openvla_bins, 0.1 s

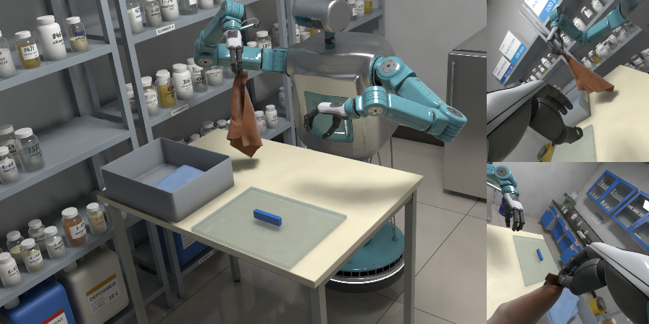R -17 -313 1940, 10 96 27, -11 28 -95, 0, tips 19 46 122, 24 54 125, 5 48 122. L 236 -98 1802, -34 72 60, 83 53 -16, 39, tips 15 -20 125, 22 -74 126, 4 -74 126. Base. Camera 953, -12 -89 -44

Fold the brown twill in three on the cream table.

128 128 128 128 128 128 0 128 128 128 128 128 128 128 128 128 128 128 128 128 128 128 105 128 128 128 128 128 128 128 128 128 128 128 128
